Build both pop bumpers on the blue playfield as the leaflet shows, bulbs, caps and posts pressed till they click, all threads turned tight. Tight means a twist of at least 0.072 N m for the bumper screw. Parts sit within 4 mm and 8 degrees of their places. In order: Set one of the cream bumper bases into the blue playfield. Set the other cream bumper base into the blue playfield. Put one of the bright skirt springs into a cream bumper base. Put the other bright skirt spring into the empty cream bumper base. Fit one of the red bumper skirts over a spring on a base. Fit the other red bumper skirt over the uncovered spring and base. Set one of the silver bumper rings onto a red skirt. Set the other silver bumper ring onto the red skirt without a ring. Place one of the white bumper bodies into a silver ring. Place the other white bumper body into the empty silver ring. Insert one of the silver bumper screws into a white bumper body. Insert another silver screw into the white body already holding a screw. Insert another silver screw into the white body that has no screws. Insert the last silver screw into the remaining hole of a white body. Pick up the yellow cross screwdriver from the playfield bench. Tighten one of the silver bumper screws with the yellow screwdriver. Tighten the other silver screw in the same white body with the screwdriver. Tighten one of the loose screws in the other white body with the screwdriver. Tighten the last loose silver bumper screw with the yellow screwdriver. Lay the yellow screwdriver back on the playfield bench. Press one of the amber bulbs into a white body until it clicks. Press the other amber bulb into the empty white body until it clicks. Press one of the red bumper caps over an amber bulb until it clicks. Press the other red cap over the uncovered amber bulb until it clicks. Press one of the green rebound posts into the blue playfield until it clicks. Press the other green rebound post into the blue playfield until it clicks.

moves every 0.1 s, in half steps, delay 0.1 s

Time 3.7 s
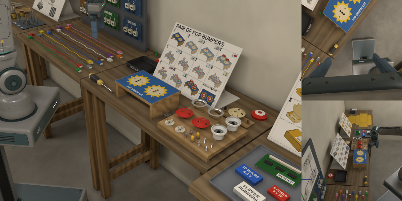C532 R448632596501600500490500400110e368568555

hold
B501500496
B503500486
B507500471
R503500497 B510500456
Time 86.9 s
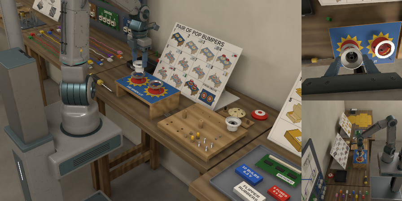C532 R489671601501600499566499425058e440568541

R499504502
hold
hold
R500500500
R500504500
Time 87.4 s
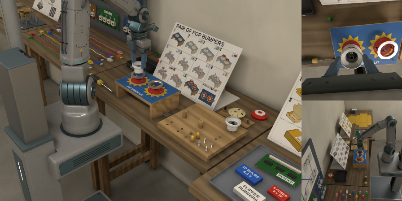C532 R488672602501600500566499425058e440568543

R499508502
R499510502
R498512499
R498512499
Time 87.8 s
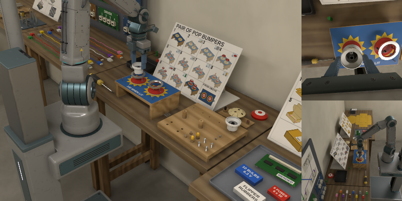C532 R488673602501600500566499425058e440568544

R500510500
R500510500
R500512500
R500512500501500498500
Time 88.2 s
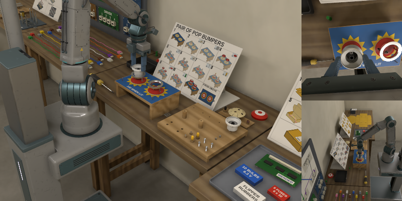C532 R488676602501600500566499425058e440569545

R500510500e494502510
R500510500
R500512500
R501510498
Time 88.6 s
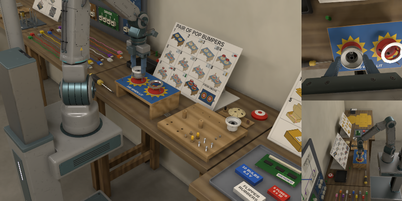C532 R488678602501600500566499425058e439569547

hold
hold
hold
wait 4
R500500500500500500514
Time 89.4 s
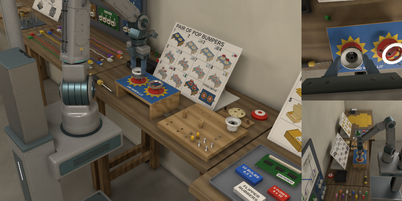C532 R488680602501600500566499425058e439569548

hold
R500498500
R503488500
R505474497
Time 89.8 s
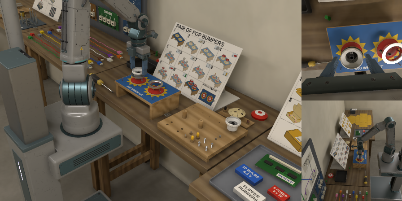C532 R488680602501600500566499425072e439569548

R523476482
R544488466
R564498452
R579500441
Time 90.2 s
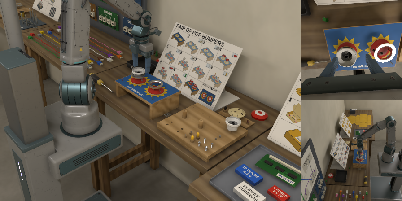C532 R493675598501600500566499425072e440569545

R585500433
R586500432
R587500434
R587500434
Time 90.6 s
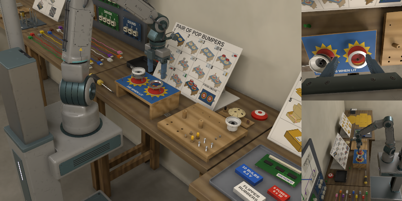C532 R511675584501600500566499425072e445570548

R587500434
R588500433500500500500
R587500434e557524535
R588498436
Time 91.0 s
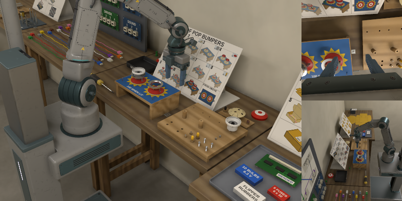C532 R530675569501600500566499425072e454573555

R587498434
R588500433
R588500433
R587500434
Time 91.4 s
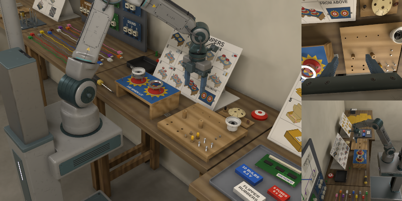C532 R549675555500600500566499425072e469579559

R587500434
R588500433e577546489
R585508436e577550486
R581520438
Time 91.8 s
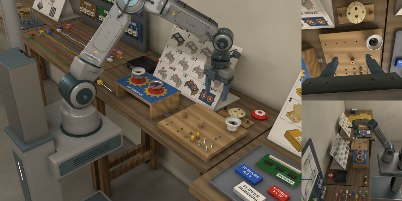C532 R568675540500600499566500425072e486588557

R567542449
R545562465498500499500
R524562484
R508550494
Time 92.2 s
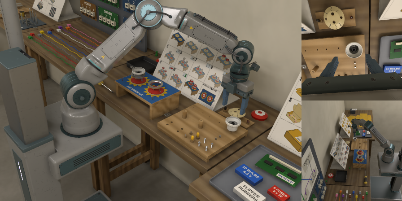C532 R583684529500600499566500425072e501599553

R501530498
hold
hold
hold
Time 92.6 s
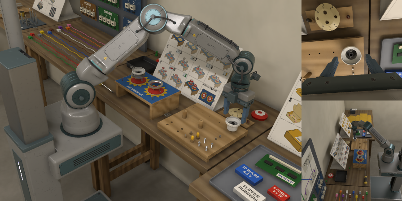C532 R584692528500600499566499425072e504602553

R500510500
R499520502
R499524502
R499520502
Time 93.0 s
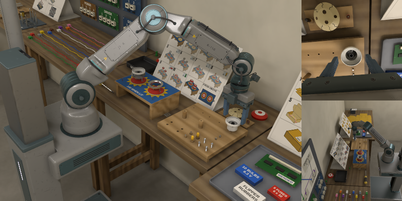C532 R584694528500600499566499425072e504603553

R500512500
hold
hold
R500500500500500500483
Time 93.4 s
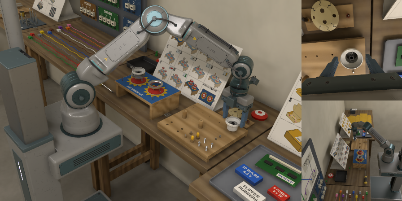C532 R584696528500600499566499425072e505604553

hold
hold
hold
R500498500
R500484500
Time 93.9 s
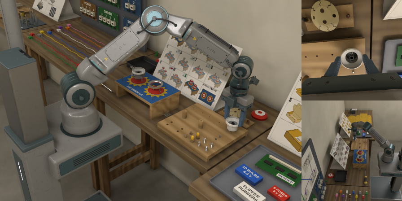C532 R584696528500600499566499425058e505604553

R499464502
R493436505e477476502
R485414508e468466504
R468408520e451452508
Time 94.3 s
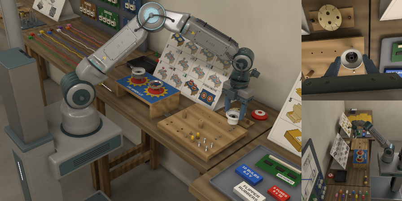C532 R583686529501600499566499425058e503601553

R449418533e437444510
R430440546502500501500e425444515
R418462554e418446517
R413482557e416448513
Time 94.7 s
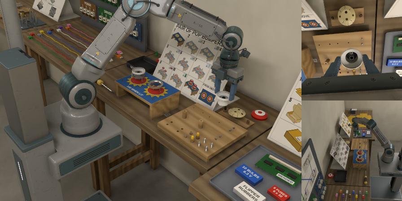C532 R571671537501600499566499425058e489590555

R411494559e415454507
R410500560e416458500
R410502560e418462491
R409500559e422466484
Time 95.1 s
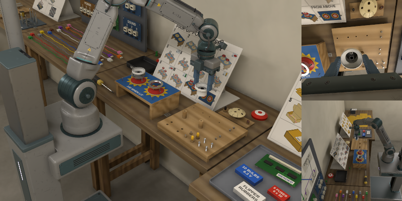C532 R551669550501600499566499425058e471579557

R411500559
R411500559
R410500560
R409500559
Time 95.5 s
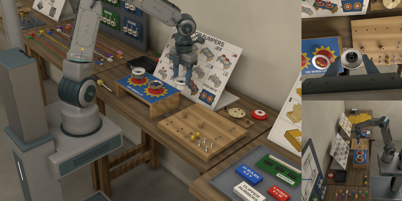C532 R532669563501600499566499425058e454572552

R411500559
R419500552
R429502547
R452510533
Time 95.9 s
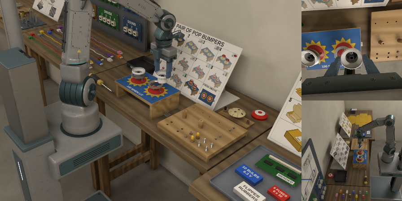C532 R513669576501600500566499425058e444568540

R476516516
R492512506
hold
hold
